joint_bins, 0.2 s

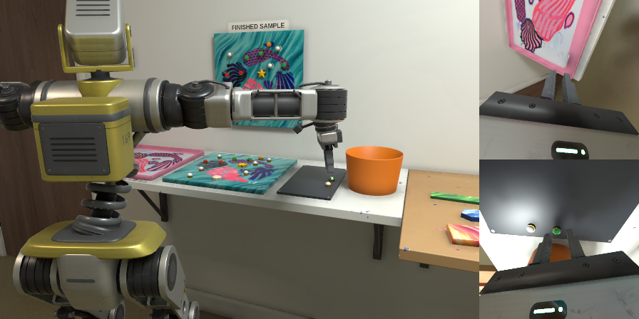R joints 112 91 -118 90 -98 84 -91, 352 -572 53, 0 -13 -99, 100 2 0, 30. L joints 116 80 -117 126 -104 56 -59, 444 282 131, 54 -20 -82, -77 28 -57, 14. Torso joints 340. Base. Camera -869 -394 416, 96 8 -27, 8 -100 -2

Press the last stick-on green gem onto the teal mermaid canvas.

125 129 126 127 128 123 127 70 128 128 128 128 128 128 128 33 128 128 128 128
